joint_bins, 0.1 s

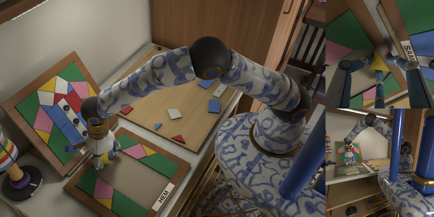R joints -56 47 -12 81 6 49 96, 452 412 28, 11 1 -99, 62 -79 6, 38, tips 0 -27 147, 23 13 147, -23 13 147. Torso joints 527. Base. Camera -59 680 845, 46 -51 -73, -75 -66 -1

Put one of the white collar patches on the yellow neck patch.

128 127 128 128 128 130 127 68 128 128 128 128 128 128 128 128 128 128 128 128 128
